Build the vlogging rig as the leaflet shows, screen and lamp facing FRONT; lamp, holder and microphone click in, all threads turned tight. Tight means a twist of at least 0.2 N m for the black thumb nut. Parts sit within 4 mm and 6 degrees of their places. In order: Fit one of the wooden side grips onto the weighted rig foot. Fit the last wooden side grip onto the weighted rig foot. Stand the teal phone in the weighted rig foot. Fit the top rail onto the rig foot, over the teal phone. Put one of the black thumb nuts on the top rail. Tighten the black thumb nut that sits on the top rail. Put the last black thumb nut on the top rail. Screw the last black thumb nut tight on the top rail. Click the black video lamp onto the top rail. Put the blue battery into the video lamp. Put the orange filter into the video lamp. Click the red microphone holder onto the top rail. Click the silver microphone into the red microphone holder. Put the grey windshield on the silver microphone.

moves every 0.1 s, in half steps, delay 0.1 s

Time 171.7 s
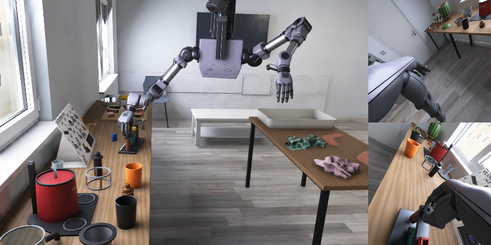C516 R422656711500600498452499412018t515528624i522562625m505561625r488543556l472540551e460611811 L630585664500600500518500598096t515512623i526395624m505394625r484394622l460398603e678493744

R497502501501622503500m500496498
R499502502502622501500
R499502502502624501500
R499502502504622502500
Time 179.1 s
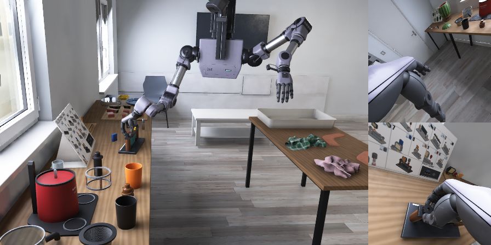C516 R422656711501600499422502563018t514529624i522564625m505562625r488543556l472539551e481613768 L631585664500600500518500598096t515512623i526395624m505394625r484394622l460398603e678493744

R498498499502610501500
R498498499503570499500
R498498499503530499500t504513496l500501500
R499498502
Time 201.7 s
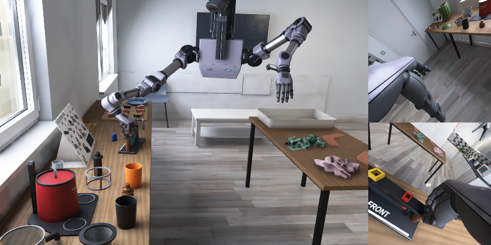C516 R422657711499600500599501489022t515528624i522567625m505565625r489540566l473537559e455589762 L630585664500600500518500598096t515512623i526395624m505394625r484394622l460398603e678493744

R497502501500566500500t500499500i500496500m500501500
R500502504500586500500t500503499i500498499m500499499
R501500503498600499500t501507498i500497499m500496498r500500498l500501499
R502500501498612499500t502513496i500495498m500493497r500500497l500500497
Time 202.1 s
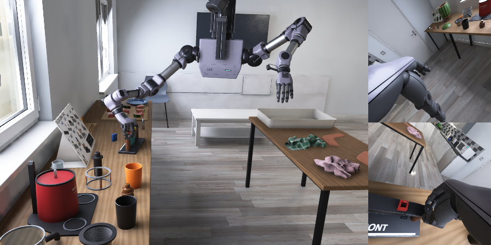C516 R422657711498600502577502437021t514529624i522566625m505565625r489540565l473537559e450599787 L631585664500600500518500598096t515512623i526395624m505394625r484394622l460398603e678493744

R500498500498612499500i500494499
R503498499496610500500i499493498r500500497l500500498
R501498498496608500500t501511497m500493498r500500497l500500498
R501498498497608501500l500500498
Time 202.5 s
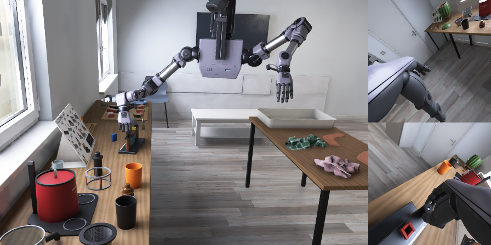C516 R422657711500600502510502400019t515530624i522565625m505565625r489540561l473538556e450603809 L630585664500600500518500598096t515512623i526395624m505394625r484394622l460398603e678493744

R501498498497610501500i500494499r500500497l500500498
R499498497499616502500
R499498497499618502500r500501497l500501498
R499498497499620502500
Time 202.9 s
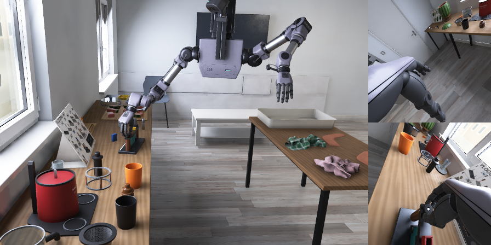C516 R423657711502600501443502418019t514530624i522565625m505564625r489540559l473538554e460611810 L630585664500600500518500598096t515512623i526395624m505394625r484394622l460398603e678493744

R498498499501620503500
R498500499503618504500r500501499l500501498
R498498499504618502500
R498498499502618501500
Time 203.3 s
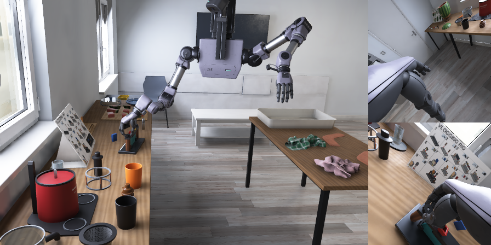C516 R423657711501600499401501489019t514530624i522565625m505564625r488541557l473539552e477620792 L631585664500600500518500598096t515512623i526395624m505394625r484394622l460398603e678493744

R498498499502618501500r500501499l500501499
R498498499504618502500
R498498499502620501500
R497498501502616501500
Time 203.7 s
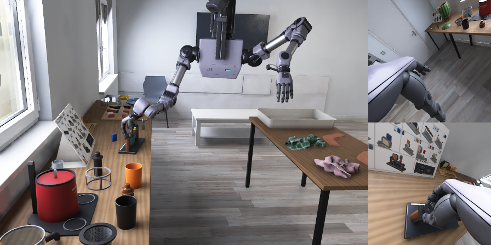C516 R422657711501600499426501568019t514529624i522564625m505564625r488543556l472540551e481613768 L631585664500600500518500598096t515512623i526395624m505394625r484394622l460398603e678493744

R499498502502578501500
R499498502502532501500
Rt502511498i500497499m500494498
Rt502512497i500496499
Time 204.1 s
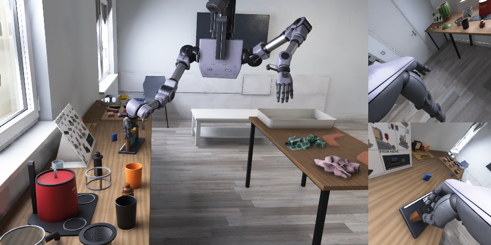C516 R422657711500600499464500593020t514529624i522564625m505564625r488543556l472540550e478601754 L630585664500600500518500598096t515512623i526395624m505394625r484394622l460398603e678493744

Rt502511497m500495498
Rt501505499i500498500m500498499
R499498502500496500500t500500499i500501500m500501500
R499498502500494500500t500499500
R499500502500488500500i500501500m500501500
R500498500500454500500t500500499i500502500m500502500
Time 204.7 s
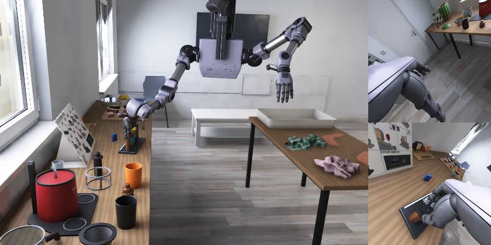C516 R422657711500600500461500592023t514526624i522565625m505564625r488543556l472540550e479603755 L630585664500600500518500598096t515512623i526395624m505394625r484394622l460398603e678493744

R501494498500410500500t500499500i500503500m500503500
R504496502501386498500t500496500i500504500m500504500
R501498503500378500500t500497500m500504500r500499502l500499502
R499498502500380500500r500499505l500499504
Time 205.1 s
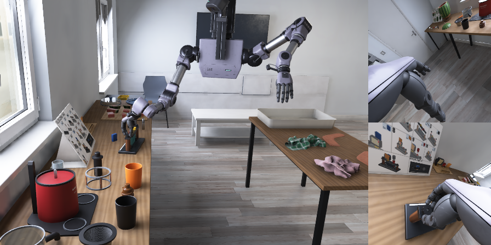C516 R422656711501600500414501550029t514525624i522569625m505568626r488543556l472540551e481616774 L630585664500600500518500598096t515512623i526395624m505394625r484394622l460398603e678493744

R500500500498378499500r500497506l501498505
R500500500498378499500t501500500r500498506l500498505
R500500500497378501500r500499505l500499505
R500498500498376499500r500500504
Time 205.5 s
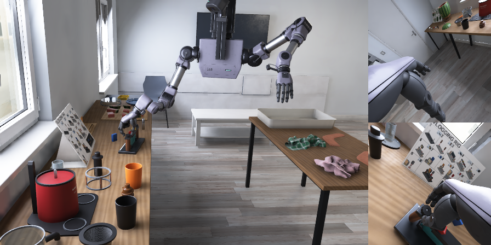C516 R422656711501600502406501465031t515524624i522570626m505570626r489540562l473537556e473619798 L630585664500600500518500598096t515512623i526395624m505394625r484394622l460398603e678493744

R500498500498380499500
R500498500496380498500l500500501
R500500500497386496500
R498498499499390497500
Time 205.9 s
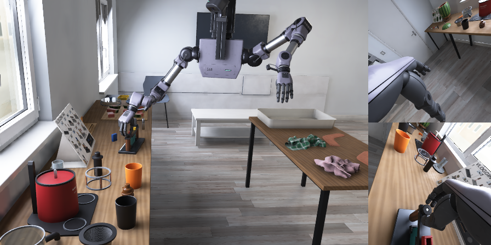C516 R423656711499600502466501406031t515524624i522570626m505570626r489540566l473538559e455607811 L630585664500600500518500598096t515512623i526395624m505394625r484394622l460398603e678493744

R498496499499392497500
R498498499499392497500
R498498499499390497500
R499498497499386497500
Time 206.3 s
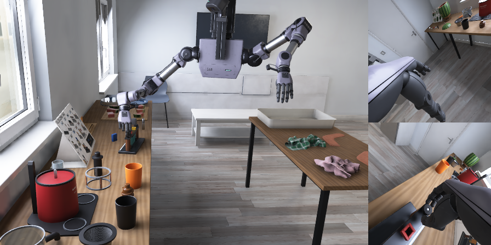C516 R422656712498600501542502409031t515524624i522570626m505570626r489540566l473538559e448600800 L630585664500600500518500598096t515512623i526395624m505394625r484394622l460398603e678493744

R499502497499386497500
R502504496500394496500
R505502498502432496500
hold
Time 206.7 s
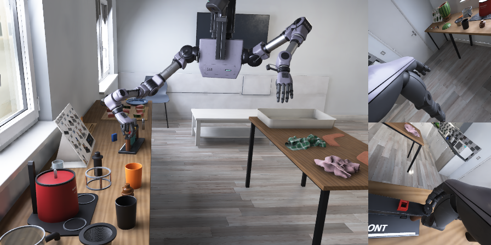C516 R421657711498600499591501458031t515524624i523570626m505570626r489540566l473538559e451596778 L630585664500600500518500598096t515512623i526395624m505394625r484394622l460398603e678493744

hold
hold
Rt500501501i500497500m500498500
R500500500501504498500t500504501i499494500m500494500
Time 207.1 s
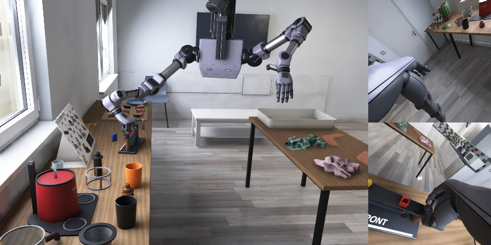C516 R422657711499600500595501469031t515524624i523570626m505570626r489540566l473538559e453595772 L630585664500600500518500598096t515512623i526395624m505394625r484394622l460398603e678493744

R500500500500508500500t500505500
R500500500500516500500t500506500i499494500m500494500
R497502501500548500500t500506500i500499500m500494500
R497500501502584501500t500501500m500497500
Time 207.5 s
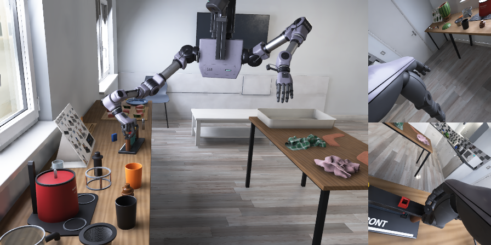C516 R422657711499600500591501459022t515527625i522564626m505564626r489540566l473538559e451597779 L630585664500600500518500598096t515512623i526395624m505394625r484394622l460398603e678493744

R500500504500602500500t500505498i500495498m500498498
R501500503498608499500t501509497i499491498m500494497r500501498l500500498
R502500501498610499500t501513496i499490497m500492496r500500497
R500500500497608501500l500500497
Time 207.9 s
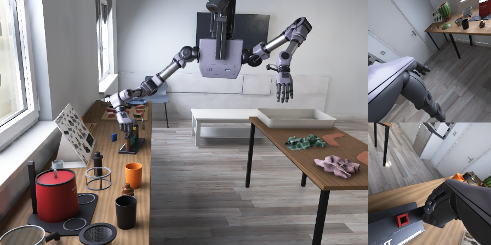C516 R422657711500600502542502409020t515530624i522564626m505564626r489540565l473538558e449601804 L631585664500600500518500598096t515512623i526395624m505394625r484394622l460398603e678493744

R500500500497608501500r500500497
R500500500497608501500t502511497r500500497l500500498
R500498500499608502500l500500498
R500498500499608502500r500500497l500500498
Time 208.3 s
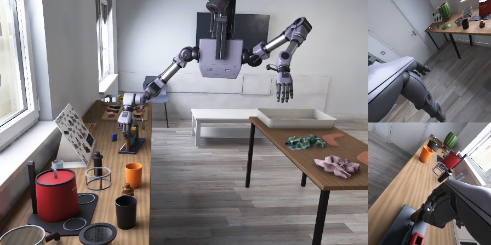C516 R423657711501600501466501406019t514530624i522564625m505564625r489540561l473538556e459611810 L630585664500600500518500598096t515512623i526395624m505394625r484394622l460398603e678493744

R498498499501608503500
R500498500501604503500r500501497l500501498
R500498500501566503500
R500498500501524503500
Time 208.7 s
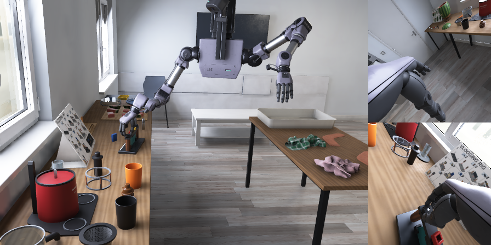C516 R423657711501600500412501452019t514530624i522564625m505564625r488541558l473538553e473619799 L631585664500600500518500598096t515512623i526395624m505394625r484394622l460398603e678493744

Rr500501499l500501498
hold
Rt503516495i499490497m500491496r500502499l500501499
R499498502500502500500t504528489i499484494m500485493r500501500
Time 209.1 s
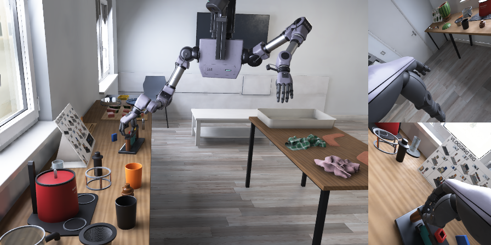C516 R423657711500600500410500456019t514530624i522564625m505564625r488542556l472539551e474619798 L630585664500600500518500598096t515512623i526395624m505394625r484394622l460398603e678493744

Rt506538482i498478492m500479490
R499498502500504500500i498478491
R500498500500506500500t506538482i498478491m500479490
R500498500500508500500i498478491
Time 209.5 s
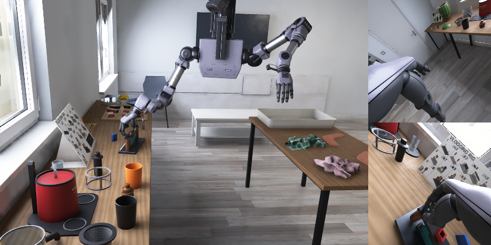C516 R423657711500600500409500458017t515531624i522563625m505563625r488543556l472540551e474620798 L630585664500600500518500598096t515512623i526395624m505394625r484394622l460398603e678493744

R499498502500512500500t506538481r500500499l500501499
R499498502502526501500
R499498502503540499500
R500498500500548500500
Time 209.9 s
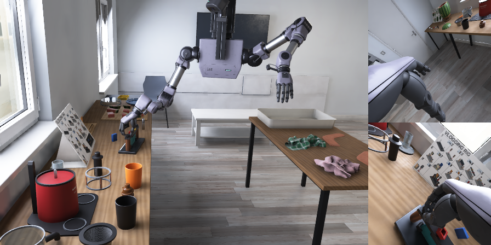C516 R423657711501600500403501475017t514531624i522563625m505563625r488543556l472540551e477620793 L631585664500600500518500598096t515512623i526395624m505394625r484394622l460398603e678493744

R499498502500550500500
R499498502500550500500
R499498502502546501500
R499498502502528501500
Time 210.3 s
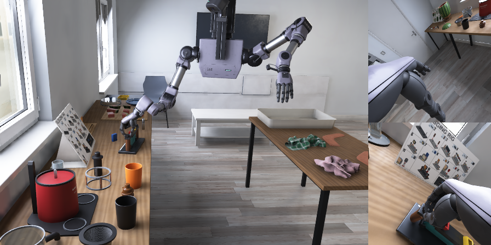C516 R423657711500600499400500509017t513531624i522563625m505563625r488543555l472540551e481619783 L631585664500600500518500598096t515512623i526395624m505394625r484394622l460398603e678493744

hold
hold
hold
R499498502501518498500
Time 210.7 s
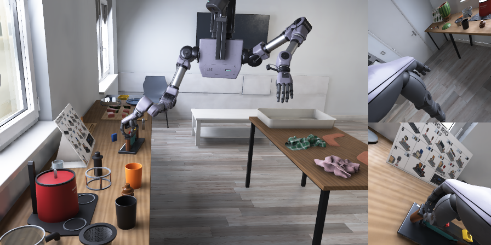C516 R422657711500600500401500514017t513531624i522563625m505563625r488543555l472540551e481619782 L631585664500600500518500598096t515512623i526395624m505394625r484394622l460398603e678493744

R499498502501536498500t509538481m500479489
R499498502500544500500
R501498503500542500500
R501498503500526500500
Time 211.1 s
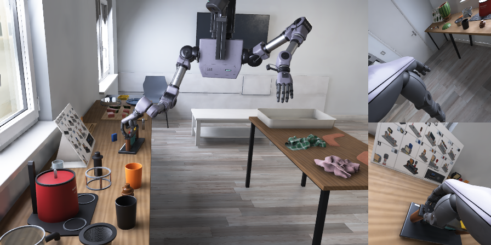C516 R422657711500600499407501537017t513531624i522563625m505563625r488543555l472540551e482617776 L630585664500600500518500598096t515512623i526395624m505394625r484394622l460398603e678493744

hold
hold
R499498502501516498500t511538481
R499498502501532498500
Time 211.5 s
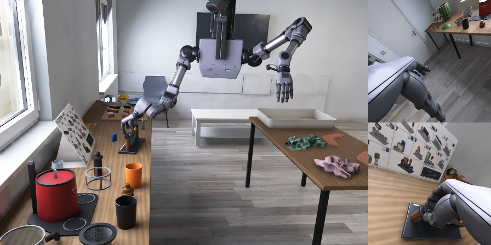C516 R422657711500600499412501547017t513531624i522562625m505563625r488543555l472540551e482615772 L630585664500600500518500598096t515512623i526395624m505394625r484394622l460398603e678493744

R501498503500538500500
R501498503502536501500
R501498503503522499500
R501498503501510498500
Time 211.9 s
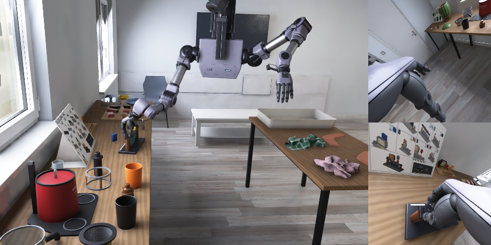C516 R422657711500600500424500565017t514531624i522562625m505563625r488543555l472540551e482613767 L630585664500600500518500598096t515512623i526395624m505394625r484394622l460398603e678493744

hold
hold
R501498503500518500500
R501498503500536500500
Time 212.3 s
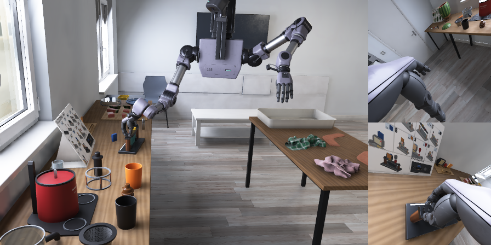C516 R422657711500600499428501569017t514531624i522562625m505563625r488543555l472540551e481611765 L630585664500600500518500598096t515512623i526395624m505394625r484394622l460398603e678493744

R501498503501544498500
R501498503501542498500
R503498504501528498500
hold
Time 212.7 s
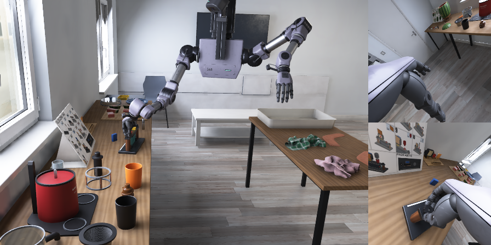C516 R422657711500600499448501585017t512531624i522562625m505562625r488543555l472540551e480606758 L630585664500600500518500598096t515512623i526395624m505394625r484394622l460398603e678493744

R502498501500504500500t513539481i498478491
Rm500483491
hold
R498498499500504500500
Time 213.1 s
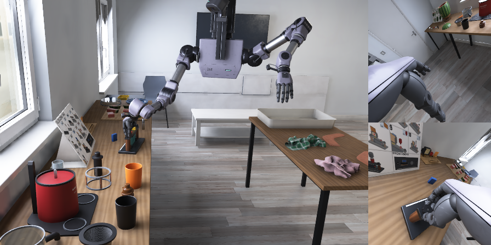C516 R422657711500600499449501586016t514530624i522563625m505561625r488543555l472540551e480606758 L631585664500600500518500598096t515512623i526395624m505394625r484394622l460398603e678493744

R498498499500520500500
R498498499500534500500
R498498499500528500500
hold
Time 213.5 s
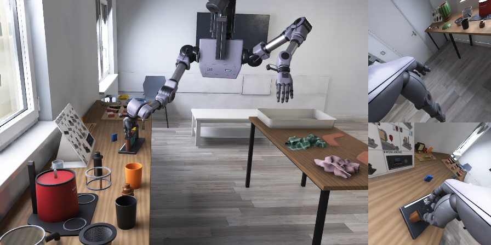C516 R422657711500600500462500592016t512531624i522562625m505561625r488543555l472540551e479603755 L631585664500600500518500598096t515512623i526395624m505394625r484394622l460398603e678493744

Rt515539480
hold
Rt512531487i499483493m500486493
Rt504511497i499494498m500495498
R498498499500498500500t499500500i500501500m500501500
R498498499500496500500t500499500
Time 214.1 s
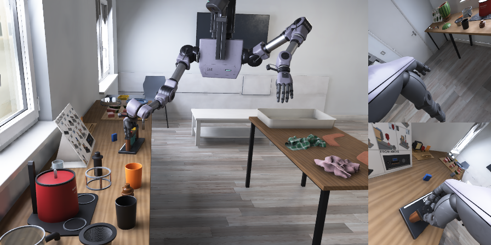C516 R422657711500600500462500593018t511529624i522563625m505562625r488543555l472540551e478602754 L630585664500600500518500598096t515512623i526395624m505394625r484394622l460398603e678493744

R500498500500486500500i500501500
R500496500498452499500t501500500i500501500m500501500
R500494500500418500500t501498500i500503500m500502500
R502496501500398500500t502494500i501506500m500507500r500499503l500499502
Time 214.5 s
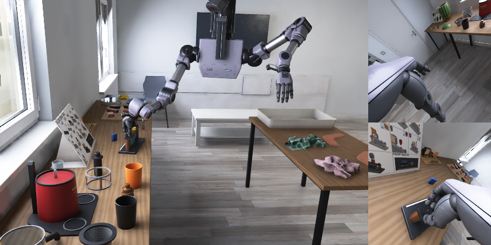C516 R422656711501600499435501576022t511527624i522566626m505564625r488543555l472540551e480609762 L630585664500600500518500598096t515512623i526395624m505394625r484394622l460398603e678493744

R500498500500394500500t503494500m500508500r500499505l501498505
R499500502500396500500t503497500i500503500m500507500r500499506l501498506
R500502500500396500500t502500500m500501500r500499506l501498506
R502506501500392500500r500499505l500499504
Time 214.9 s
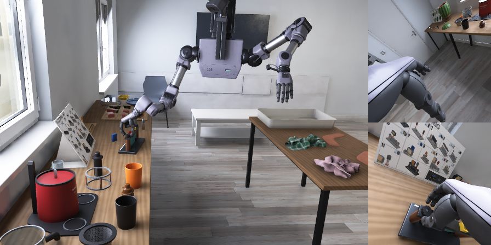C516 R422656711501600500400501509034t514523624i523570626m505572625r488541562l473538557e480619783 L630585664500600500518500598096t515512623i526395624m505394625r484394622l460398603e678493744

R502508501500402500500m500498500r500499504
R502506501498436499500t500501500l500500501
R500502500498474499500l500500501
hold
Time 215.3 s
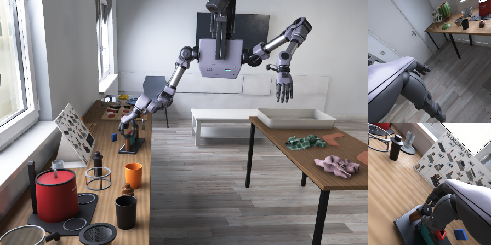C516 R423656711500600501407500462031t515524624i523570626m505570625r489540566l473537559e475620796 L630585664500600500518500598096t515512623i526395624m505394625r484394622l460398603e678493744

hold
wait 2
R500502500
R499502502
hold
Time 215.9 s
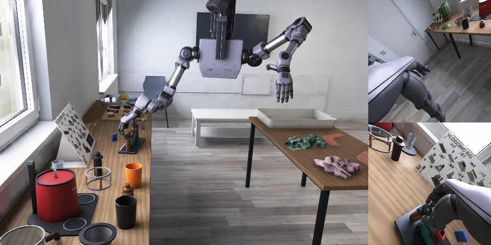C516 R422657711500600501407501462031t515524624i523570626m505570625r489540566l473537559e475620796 L630585664500600500518500598096t515512623i526395624m505394625r484394622l460398603e678493744

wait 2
R500500500500502500500t500503500i500495500m500497500
Rt500504500i499494500m500495500
R501500498500504500500t500504500i499494500m500495500
R500500500500504500500t500504500i499494500m500495500
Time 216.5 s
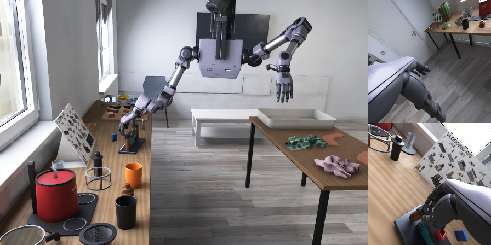C516 R422657711501600500407501463026t515526624i522567626m505568625r489540566l473537559e475620796 L630585664500600500518500598096t515512623i526395624m505394625r484394622l460398603e678493744

R500500500500508500500t500499500i500498499m500495500
R500500500500512500500m500495500
R501502498500526500500i500499499m500497500
R500502500500540500500t502516496i499490498m500493497r500500499l500500499
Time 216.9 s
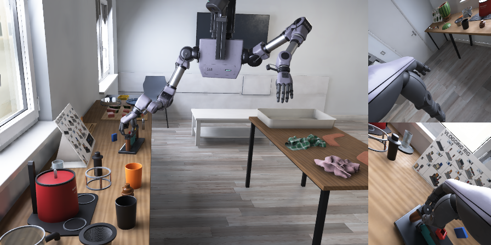C516 R422657711501600500404501470022t515526624i522564625m505563626r489540566l473537559e476620793 L630585664500600500518500598096t515512623i526395624m505394625r484394622l460398603e678493744

R502500501500548500500t503532489i499482495m500487493r500500497l500500497
R502500501500548500500t505541481i498477491m500480489
R502500501500550500500r500500497
R501500503502546501500t508539481i498477490m500479489r500500497l500500498
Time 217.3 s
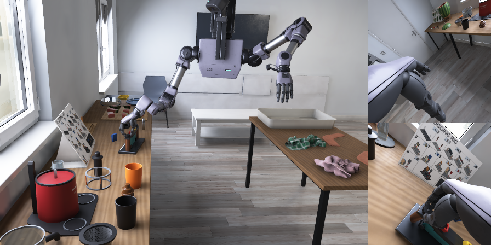C516 R422657711501600499400501499017t512530624i522562626m505562625r489540563l473537557e480620786 L630585664500600500518500598096t515512623i526395624m505394625r484394622l460398603e678493744

R501500503503530499500t510538482l500500498
Rt512538482i498478491r500500497l500500498
Rt514538482r500501497l500500498
hold
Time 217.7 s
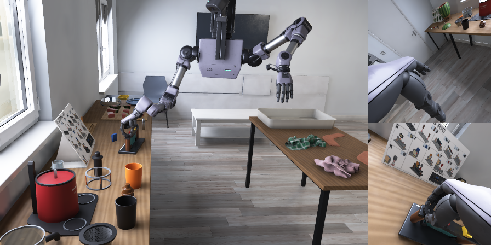C516 R422657710501600500402501520016t508530623i522561625m505562625r489540560l473537555e481618780 L630585664500600500518500598096t515512623i526395624m505394625r484394622l460398603e678493744

R502500505500504500500t514539481r500501498l500501498
R500500504500518500500
R501500503500534500500t514539481i498477490r500501498l500501498
R500500500500542500500i498476490m500483491l500501499
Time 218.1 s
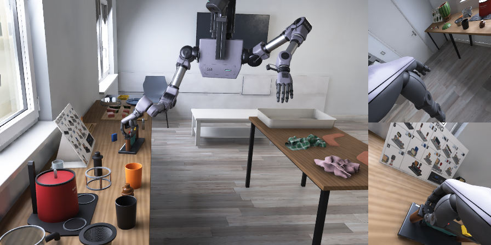C516 R422657711500600500404501528015t511530624i522562626m505560624r488542557l473538553e482617777 L630585664500600500518500598096t515512623i526395624m505394625r484394622l460398603e678493744

R501500498501542498500
R501500498501528498500
Rt516539480r500501500l500501499
hold
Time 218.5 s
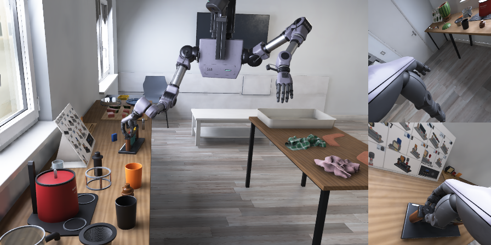C516 R422657711501600500413501549015t508530623i522561625m505560624r488542556l472539552e482615772 L630585664500600500518500598096t515512623i526395624m505394625r484394622l460398603e678493744

R501500498500502500500
R501500498500504500500t518539480
R501500498500514500500
R500500496500526500500
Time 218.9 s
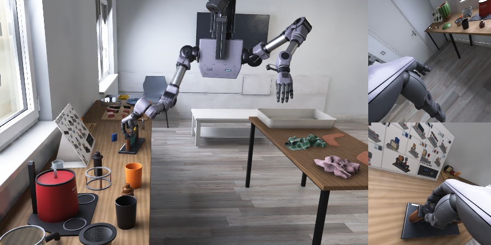C516 R422657712500600500414500551015t509531623i522561626m505559624r488543556l472540551e482615771 L630585664500600500518500598096t515512623i526395624m505394625r484394622l460398603e678493744

R498498495500532500500t517539480i498475489m500485493
R498498495498530499500
R498498495498522499500
Rt509537482i498477490m500488493
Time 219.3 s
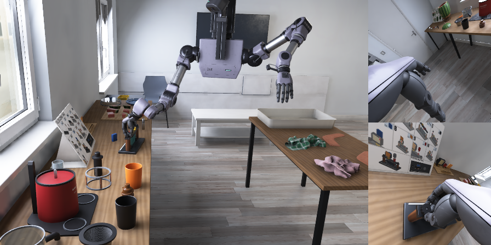C516 R423657712501600500426500568010t512533623i522563626m505553623r488543556l472540551e481612766 L631585664500600500518500598096t515512623i526395624m505394625r484394622l460398603e678493744

hold
hold
R492496489497518501500
R492496489497534501500
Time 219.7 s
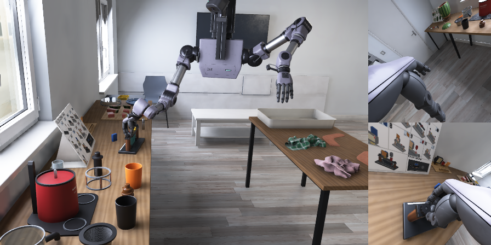C516 R423657712501600501428500569007t508535622i522562626m505553622r488543556l472540551e481612766 L631585664500600500518500598096t515512623i526395624m505394625r484394622l460398603e678493744

R492496489497542501500
R491496491497538501500t514532484i498476490
R491496491497526501500
hold
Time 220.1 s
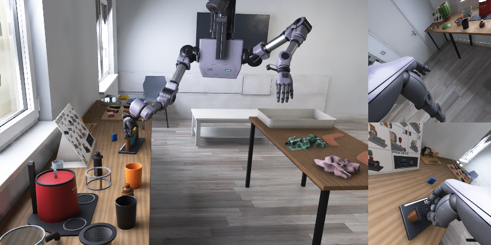C516 R423657712501600500451500587005t505537621i522561625m505553622r488543556l472540551e480606758 L631585664500600500518500598096t515512623i526395624m505394625r484394622l460398603e678493744

hold
Rt517531484
R491496491497502501500
R491496491497518501500
R490496490498534499500
